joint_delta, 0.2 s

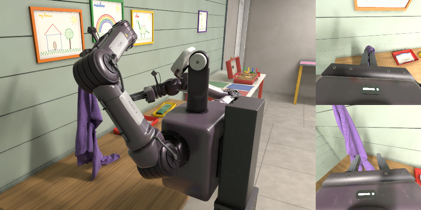R joints 136 94 -104 144 -42 -4 -62, 465 -168 1138, 80 53 -26, 54 -84 -4, 50. L joints 155 21 -103 90 -71 9 -25, 551 21 1311, 84 -15 -52, -18 -98 0, 3. Torso joints 611. Base. Camera -260 780 1486, 49 -82 -31, -86 -52 0

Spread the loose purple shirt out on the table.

R490507493501516506459500 L502497498485496506490498 B500500500
